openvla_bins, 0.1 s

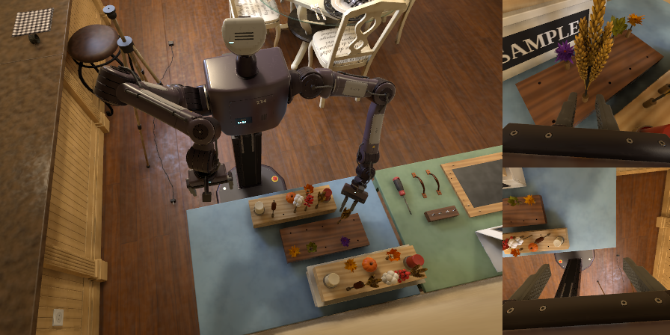R -127 69 991, 3 46 89, -98 18 -7, 110. L 442 204 1414, -34 89 29, -88 -41 24, 28. Base. Camera 1486, -3 -46 -89

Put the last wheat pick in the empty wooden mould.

128 128 128 128 128 128 255 126 133 129 128 128 128 64 128 128 128
